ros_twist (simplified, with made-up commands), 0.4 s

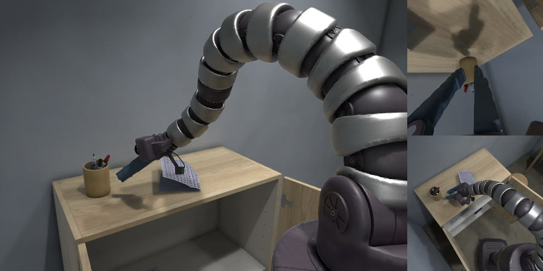R 474 558 89, 1 78 -63, -99 7 8, 28. Camera -339 215 488, 95 10 -29, 11 -99 3

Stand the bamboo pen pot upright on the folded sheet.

twist: {linear: {x: -0.042, y: 0.046, z: -0.007}, angular: {x: 0.02, y: -0.16, z: 0.13}}
gripper: {position: 0.028}
